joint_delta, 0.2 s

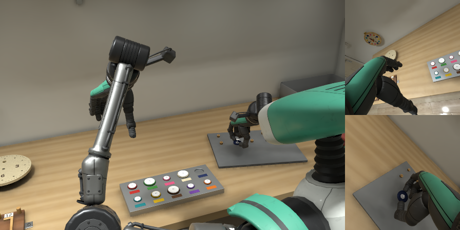R joints 102 61 -81 113 -121 78 -117, 580 -221 892, 0 1 -100, 99 -16 0, 13, tips 17 27 106, 17 67 107, 6 44 68, -10 41 60, -21 41 55. L joints 121 59 -49 102 84 -115 38, 467 284 1185, 0 0 -100, -100 0 0, 96, tips 15 12 123, 21 -106 124, 4 -106 125, -13 -107 122, -28 -104 102. Torso joints 147. Base. Camera -242 613 1578, 75 -50 -44, -57 -82 -3

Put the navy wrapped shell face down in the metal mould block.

R516441490499509498494497t500501499i500498499m500500500r500500500l500500500 B500500500
